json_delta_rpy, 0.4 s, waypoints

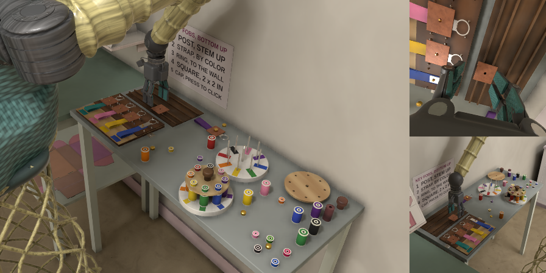R 706 75 72, -1 0 -100, 99 -15 -1, 63. Base. Camera -363 -900 905, 68 46 -57, 60 -79 7

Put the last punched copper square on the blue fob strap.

{"arm": {"position": {"x": 19.2, "y": -5.5, "z": -12.0}, "rotation": {"roll": -0.1, "pitch": -0.5, "yaw": 0.2}}, "base": {"forward": 0.2, "left": 0.0, "turn_left": 0.0}}
